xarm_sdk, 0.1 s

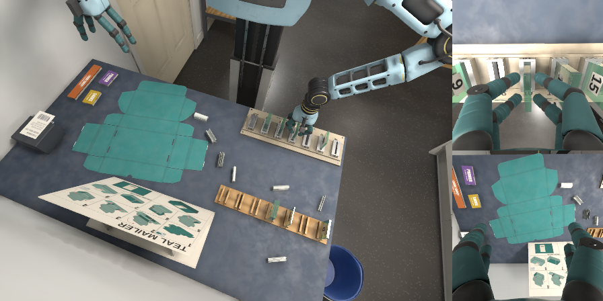R 333 -340 410, 0 0 -100, 0 100 0, 112, tips 19 -66 131, 19 66 131, -19 66 131, -19 -66 131. L 201 273 83, 0 0 -100, -2 -100 0, 18, tips 19 16 131, 19 -18 130, -19 -16 131, -19 16 131. Base. Camera 736 155 830, -41 -14 -90, -35 94 2
right.set_servo_cartesian([333.0, -340.0, 409.9, 180.0, -0.1, -180.0])
right.set_gripper_position(850)
right.move_thumb(18.6, -65.9, 131.1)
right.move_index(18.6, 65.8, 131.2)
right.move_middle(-18.6, 65.7, 131.2)
right.move_ring(-18.6, -65.7, 131.2)
left.set_servo_cartesian([201.0, 273.3, 82.9, -179.9, 0.1, -1.0])
left.set_gripper_position(138)
left.move_thumb(18.7, 16.3, 130.6)
left.move_index(18.6, -18.1, 130.5)
left.move_middle(-18.6, -16.5, 131.1)
left.move_ring(-18.6, 16.5, 130.9)
base.move(0.0, 0.0, 0.0)

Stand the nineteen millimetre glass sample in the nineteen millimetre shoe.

right.set_servo_cartesian([332.8, -340.2, 410.1, 180.0, -0.1, -180.0])
right.move_index(18.6, 65.7, 131.2)
left.set_servo_cartesian([200.8, 273.3, 83.9, -179.9, 0.1, -1.0])
left.set_gripper_position(163)
left.move_thumb(18.7, 18.9, 130.6)
left.move_index(18.6, -19.1, 130.4)
left.move_middle(-18.6, -19.2, 131.2)
left.move_ring(-18.6, 19.1, 130.9)
